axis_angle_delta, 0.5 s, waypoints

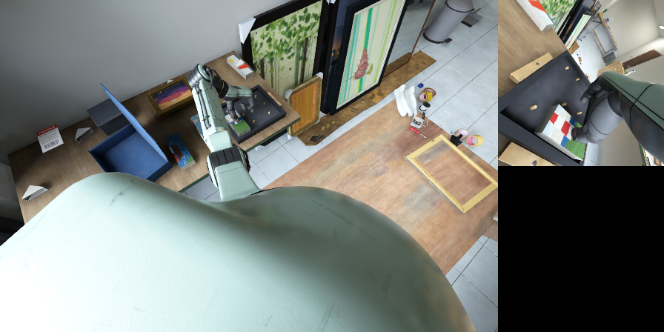R 562 405 57, -7 -33 -94, 95 -32 4, 41, tips 12 15 147, 19 98 150, 8 52 89, -13 48 79. Base. Camera 76 34 800, 36 25 -90, 58 -81 0

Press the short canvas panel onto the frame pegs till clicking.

position: -0.2 -0.6 -2.3; rotation: -0.74 -0.63 0.25 1.6; gripper: 4.1; thumb: 1.6 -0.1 0.2; index: 0.0 0.0 0.0; middle: 0.0 0.0 0.0; ring: 0.0 0.0 0.0
base: 0.0 0.0 0.0
